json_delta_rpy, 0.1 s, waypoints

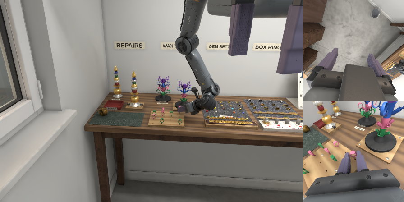R 29 -459 34, 39 -78 -49, -90 -44 -1, 22. L 292 448 562, 0 0 -100, 0 -100 0, 94. Base. Camera 514 715 628, -23 -89 -39, -97 25 -1

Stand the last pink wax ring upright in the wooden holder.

{"right": {"position": {"x": 0.0, "y": 0.0, "z": -10.0}, "rotation": {"roll": -0.6, "pitch": 0.2, "yaw": -0.5}, "grip": 0.22}, "left": {"position": {"x": 0.1, "y": 0.0, "z": -0.7}}}
